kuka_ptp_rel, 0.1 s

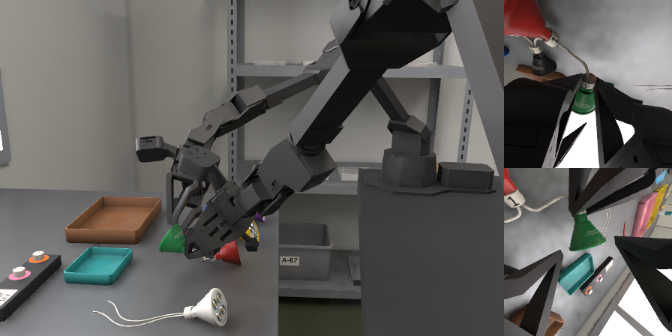R joints 44 46 63 40 39 11, 480 44 82, 14 69 -71, -19 72 67, 66. L joints 56 30 102 -75 26 108, 441 68 54, 69 -25 -68, 24 96 -12, 16. Camera 214 706 355, 20 -95 -24, -98 -21 1

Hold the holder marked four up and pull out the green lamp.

R: PTP_REL {A1 0.10, A2 1.14, A3 -1.46, A4 -0.11, A5 0.54, A6 0.11}
L: GRIP(5.8)
